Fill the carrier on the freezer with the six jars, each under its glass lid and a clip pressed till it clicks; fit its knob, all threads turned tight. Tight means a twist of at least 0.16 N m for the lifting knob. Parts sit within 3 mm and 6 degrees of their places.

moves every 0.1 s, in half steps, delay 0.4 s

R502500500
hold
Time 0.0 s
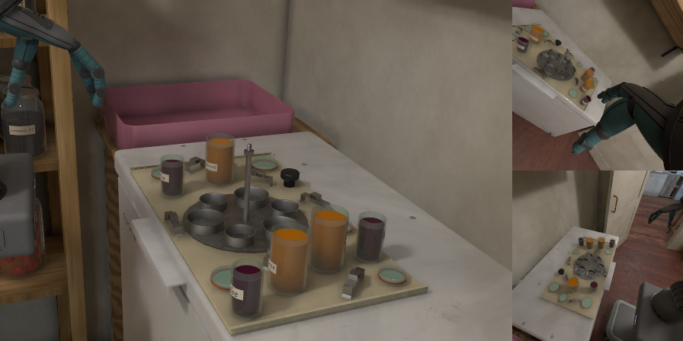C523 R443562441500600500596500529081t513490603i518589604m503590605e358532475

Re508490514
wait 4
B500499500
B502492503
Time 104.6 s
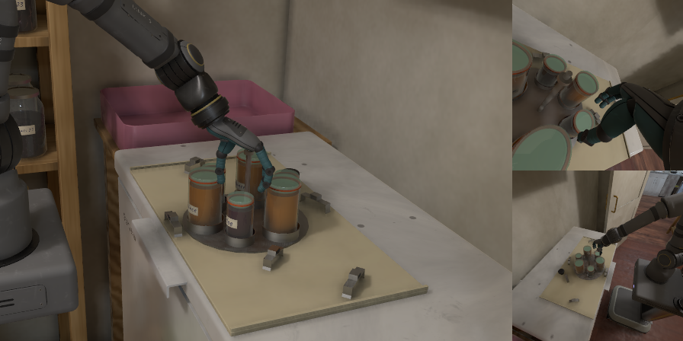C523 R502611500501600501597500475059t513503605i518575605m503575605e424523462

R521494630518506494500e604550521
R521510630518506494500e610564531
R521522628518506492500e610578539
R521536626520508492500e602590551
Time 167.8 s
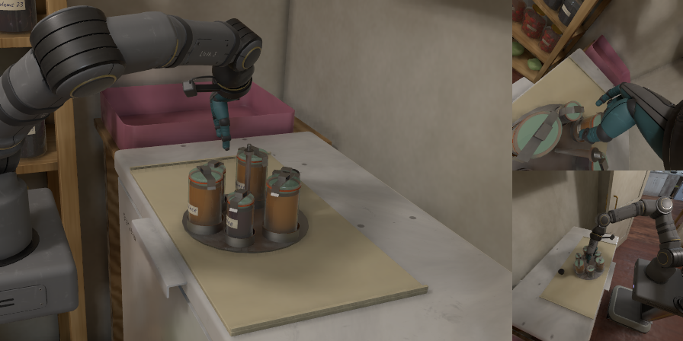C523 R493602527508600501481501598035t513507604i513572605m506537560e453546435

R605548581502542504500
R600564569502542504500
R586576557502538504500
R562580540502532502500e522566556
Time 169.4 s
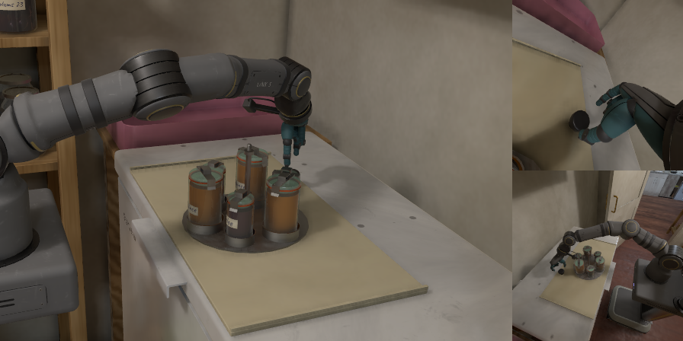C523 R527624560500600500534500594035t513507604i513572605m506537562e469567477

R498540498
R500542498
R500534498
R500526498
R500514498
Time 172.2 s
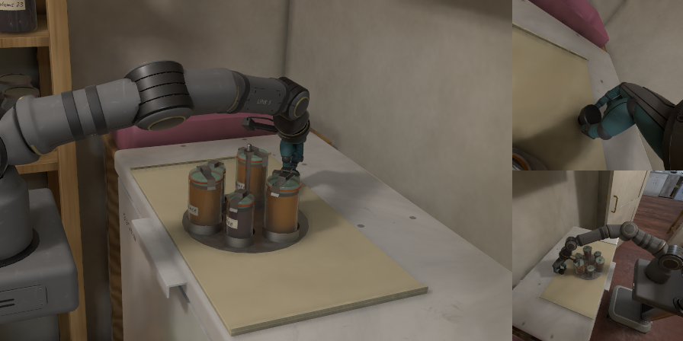C523 R527633560500600500534500594021t513516604i514561605m506537559e470570476

R476402450500456500500m500500498
R466412436500454500500
R460422424500452500500
R457430416500452502500m500501499
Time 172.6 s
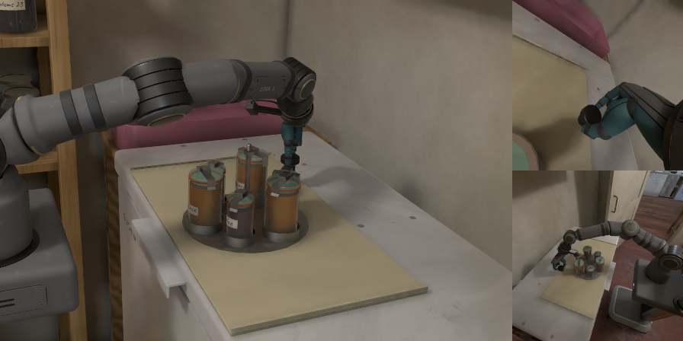C523 R526622558500600500521500598021t513516604i513561605m506537555e470569475

R455434412500452502500
R453438412498452502500
R453438410498452502500
R453438410498452502500
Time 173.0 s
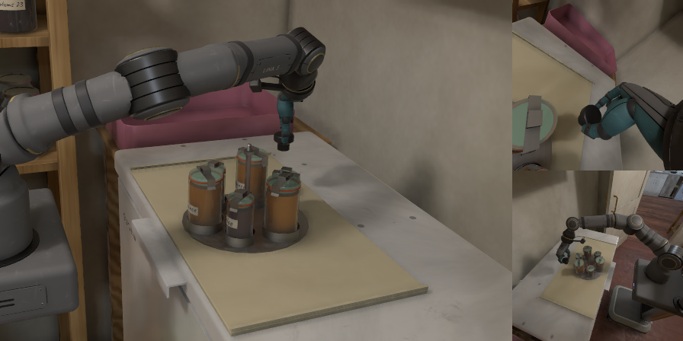C523 R520608548501600501496500600021t513516604i513561605m506537554e470564467

R455440408500452502500
R457446410500456502500
R463462420500462502500
R470484438498474502500
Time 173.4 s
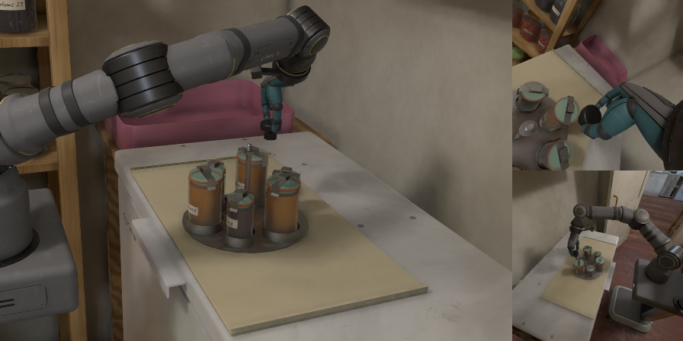C523 R513597534501600500469500595021t513516604i513561605m506538553e468559457

R480506462498484502500
R488518484
R496520498
R500516504
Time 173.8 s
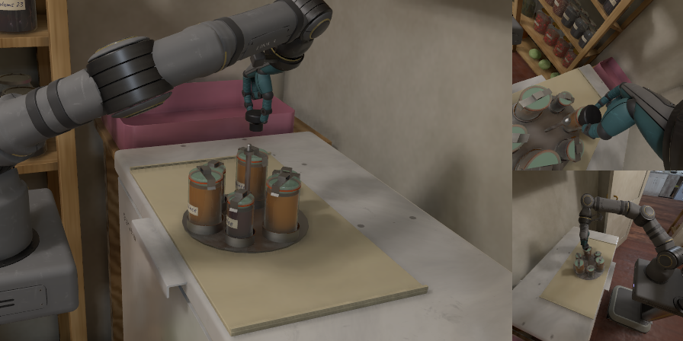C523 R506589520501600501447500585021t513516604i513561605m506538553e465557448

R500510504
hold
hold
hold
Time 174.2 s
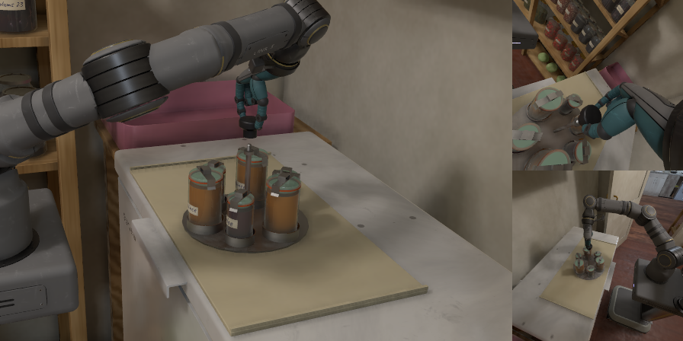C523 R504591517500600500443500582021t513516604i513561605m506538553e464557445

R500504502
R500510504
R500514504
R498514502
R498512500500500498500
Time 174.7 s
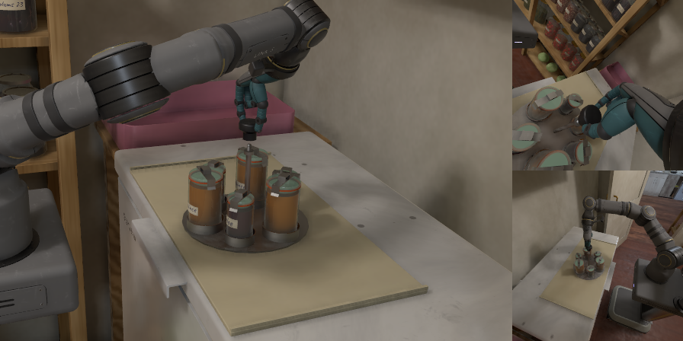C523 R504592517500600500443500582021t513516604i513561605m506538553e465557445

R500512500
R500512500
R500512500
R500510500
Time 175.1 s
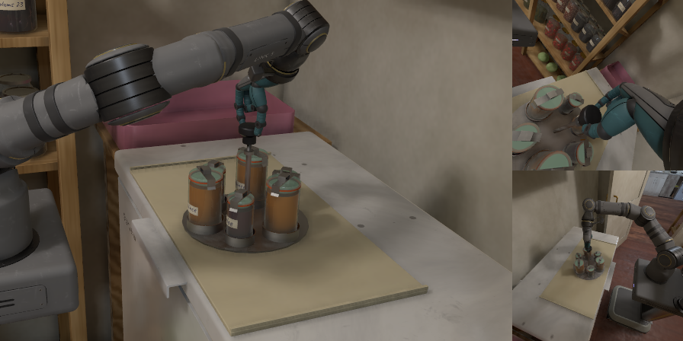C523 R504595518500600500443500582021t513516604i513561605m506538553e465558445

R500508500t500515497i502485496
hold
hold
hold
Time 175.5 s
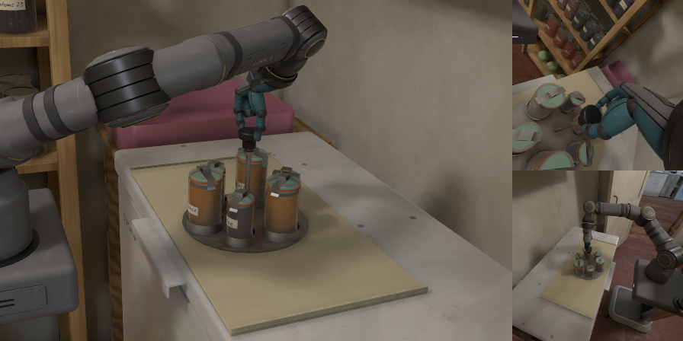C523 R504597518501600500443500582021t513516604i512561605m506538553e465558444

R500504500500506500500
R500504500500514502500
R500504500500530502500
R502504500500548500500
R502502500500580500500
R502502500500610500500
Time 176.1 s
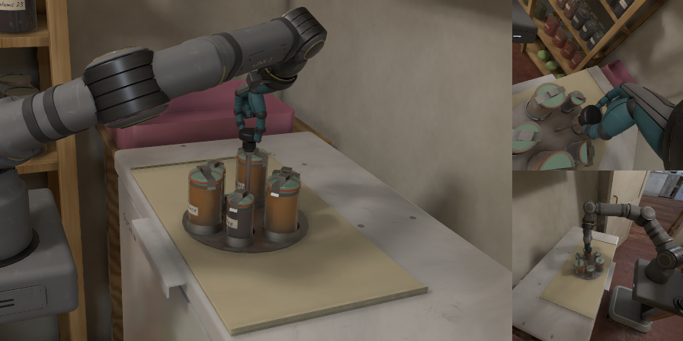C523 R504597518501600500445500583021t512515604i513560605m506538553e465559444

R502502500502630500500
R502504500502640500500
R502504500502640500500
R502504498502640500500
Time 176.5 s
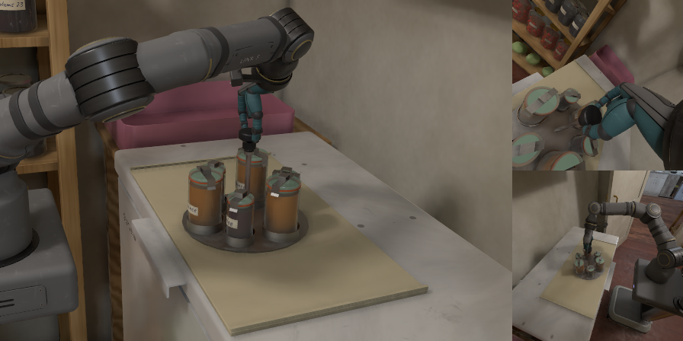C523 R504597518500600499472501596021t511515604i513560605m506538553e461555439

R502506498500634500500t504516497
R502506498500626500500
R502504498500620500500
R502502498500618498500
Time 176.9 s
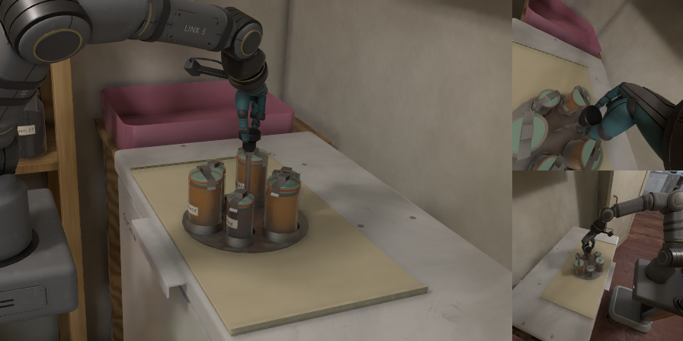C523 R504597518500600500548501588021t510515604i513560605m506538553e444537437

R502502496500620498500e528508528
R502502498498628496500e580526507
R504502498498636496500e624548503
R504502498498640496500e644570515
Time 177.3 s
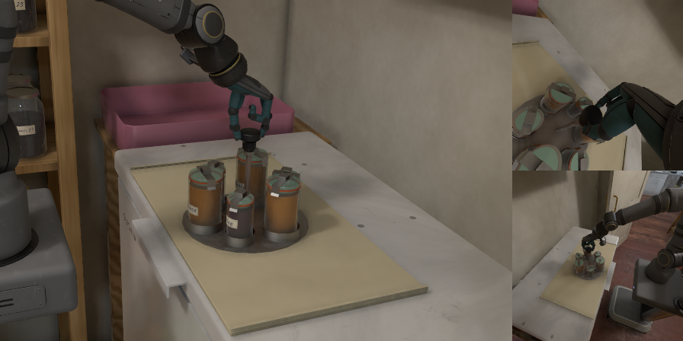C523 R504597518498600500594502534021t511516604i513561605m506538553e424523460

R502502498498634498500e632578533
R502504498498612498500e604574539
R502504498496582500500
R502504498496548500500
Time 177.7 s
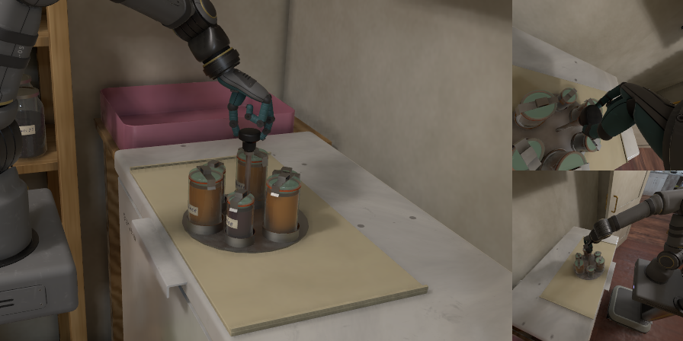C523 R504597517499600501593501463021t512516604i513561605m506538553e433525463

Rt505516497i501486497
hold
R502502498500502502500
hold
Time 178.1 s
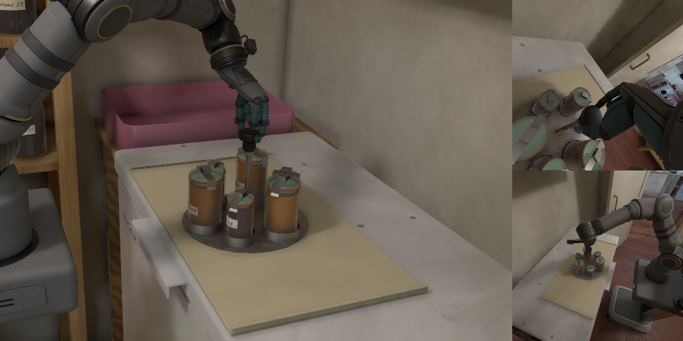C523 R504597517501600501555500417021t511515604i513560605m506538553e451537468

hold
R502500500500500500500
hold
hold
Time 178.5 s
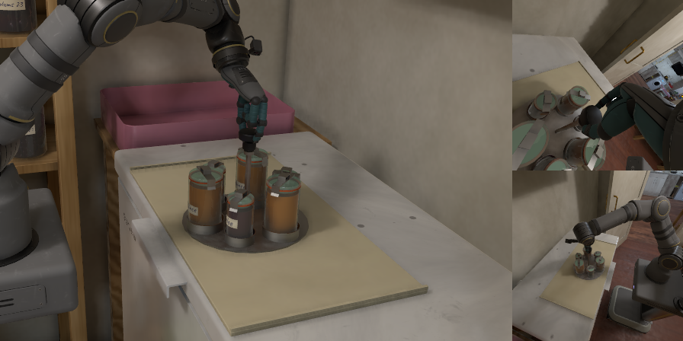C523 R504597517501600500550500414021t512515604i512560605m506538553e452538470

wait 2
R502502498498498502500t502508499i501493499
R502504498498496502500t500499500i500499500
R502504498498494502500i500501500
R502504498500490502500t500499500i500502500
R502502500500480500500t500499500i500502500
R502500500500464500500t500498500i500503500
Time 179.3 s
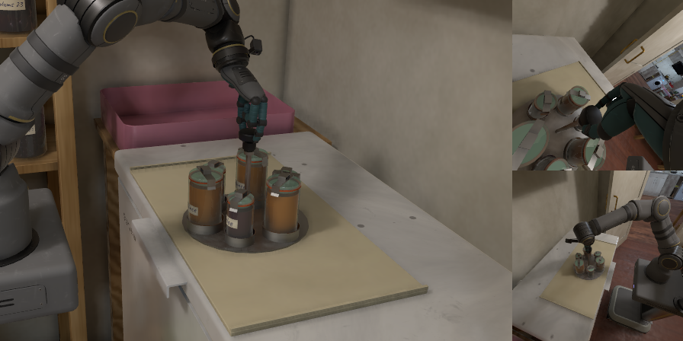C523 R504597517501600501551500414022t512515604i512561605m506538553e452538469

R500498500500434500500t500494500i500507500m500499503
R500498498500404500500i501506500m500499506
R500498498500382500500t501497500m500498506
R498500498498372500500t501500500m500500505
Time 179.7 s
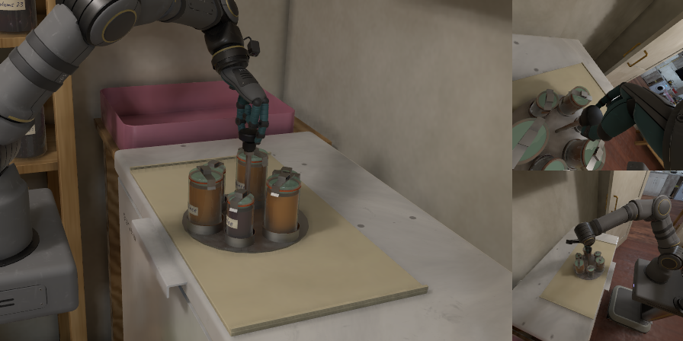C523 R505598517500600500557500418026t512512604i512563605m506538553e452538468

R498500500498370500500m500500504e461490400
R498500500500370500500t500501500
R500498500502370500500e517552376
R502496498502370500500
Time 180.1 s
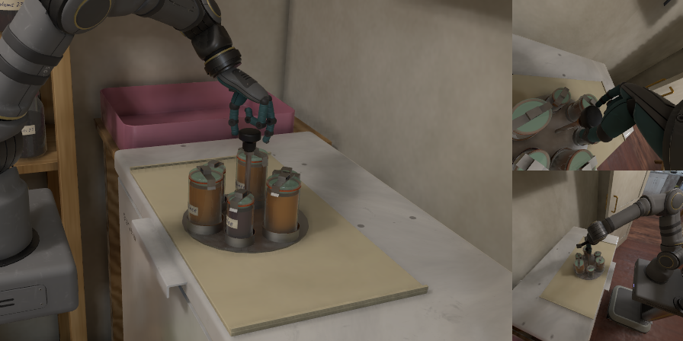C523 R505598517500600501591500458032t512508604i513569605m506536559e446532460

R502494498502370500500e561614384
R504496498502370500500
R504498500502370500500
R502502500502370502500e572618482
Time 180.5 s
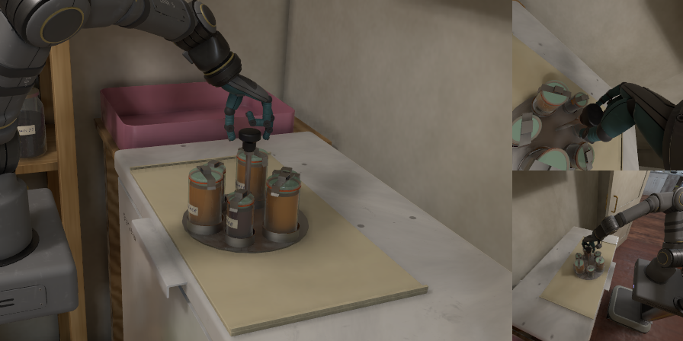C523 R504598517500600499595501530032t513509604i513569605m506536562e442533443

R502502500500370502500e560574520
R500502500500368500500e554540550
R500500502500368500500e552518574
R500496502502372500500e551516590
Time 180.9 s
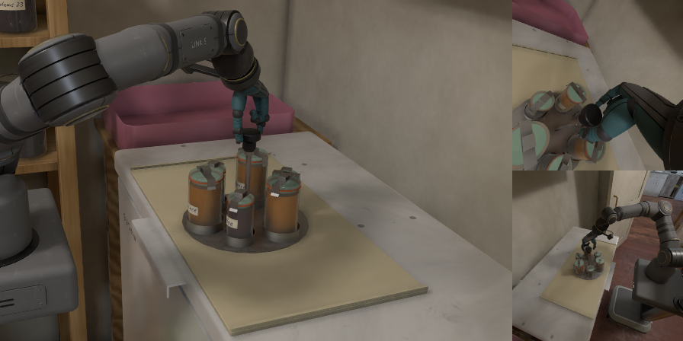C523 R504597517500600500550500587032t513509604i513569605m506536562e452552426

R500496502502390500500
R500498502502416500500e530502576
R500500500500448500500
hold
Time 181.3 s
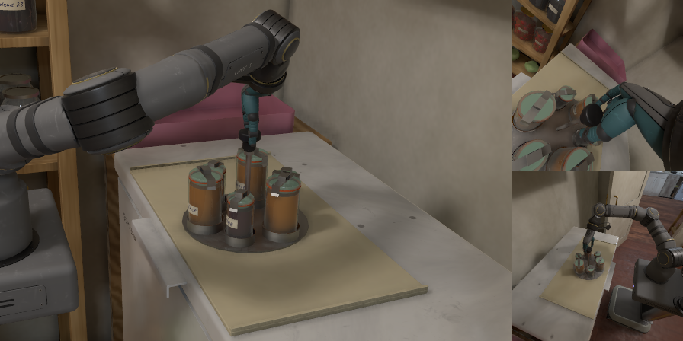C523 R504598517500600499478501598032t513509604i513569605m506536562e462562432

hold
hold
R500498500
hold
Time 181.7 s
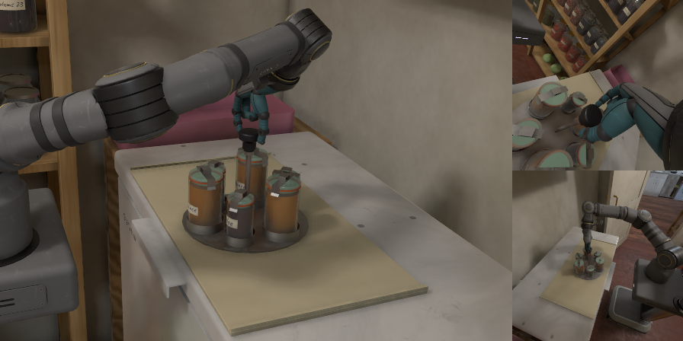C523 R504597517500600501437499577032t513509604i513569605m506536562e468564445

hold
R500500500500502500500t500503500i500497500
R500500500500504500500t500509500i500491500
R500500500500506500500t500512500i500488500
R500498498500510500500t500511500i500489500
R500498498500520500500t500501500i500498500
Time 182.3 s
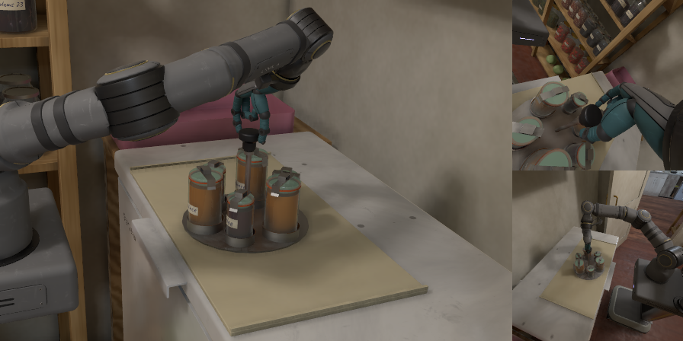C523 R504597517500600500435500576032t513509604i513569605m506536562e468563446

R500500498500536500500t501506498i502492498m500500498
R500500500500564500500t502512497i502486496m500500497
R500500498500594500500t502513497
R500498498500614500500t502515497i501485497m500500497
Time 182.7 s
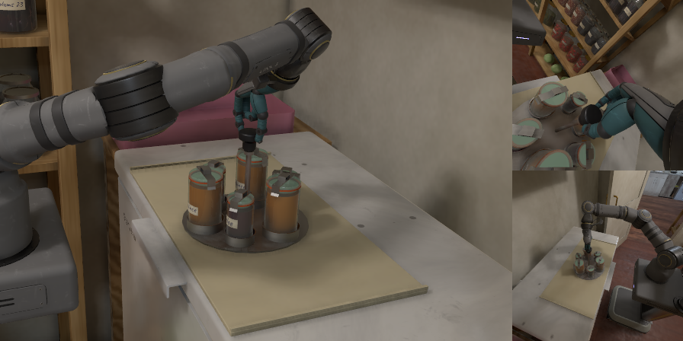C523 R504597517500600500439500579021t512516605i512563606m506536562e468563445

R500498498502624500500m500500497
R500498498502626500500
R500500498502628498500m500500497
R500500498502628500500
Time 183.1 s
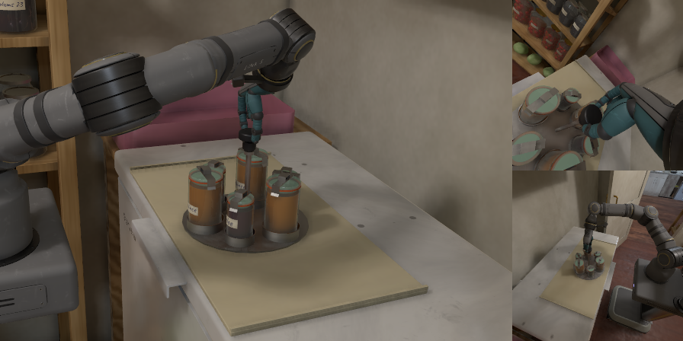C523 R504597517500600499472501596021t512516604i513562605m506537559e463559438

R500500498502626500500
R500502498500626500500m500500498
R500502498500626500500
R500500498500628498500
